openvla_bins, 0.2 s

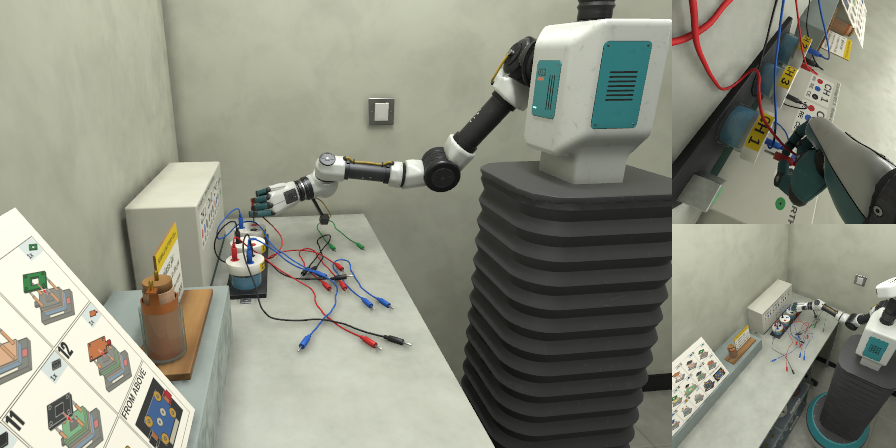R -233 -34 1321, -94 20 29, -23 30 -93, 0, tips 17 37 107, 18 56 109, 7 45 62, -10 44 56, -22 42 50. Base. Camera 512, 0 -95 -33

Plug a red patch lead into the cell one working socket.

128 130 129 128 127 130 0 128 128 128 128 128 128 128 128 128 128 128 128 128 128 128 128 128 128
